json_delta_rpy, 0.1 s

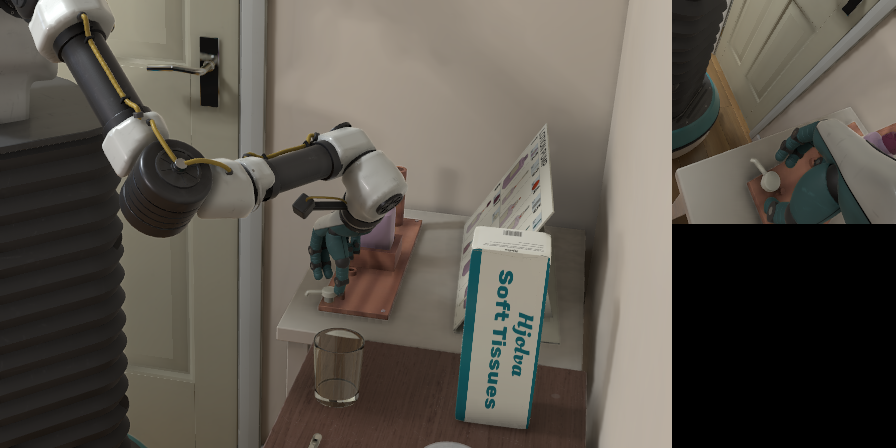R 366 -378 47, 0 0 -100, 24 97 0, 42, tips 14 18 124, 24 75 125, 7 75 125, -10 40 66, -22 39 60. Base. Camera -581 -1589 823, 56 72 -41, 80 -60 4

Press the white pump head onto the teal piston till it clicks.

{"arm": {"position": {"x": -0.2, "y": 0.3, "z": -4.0}, "grip": 0.43}}
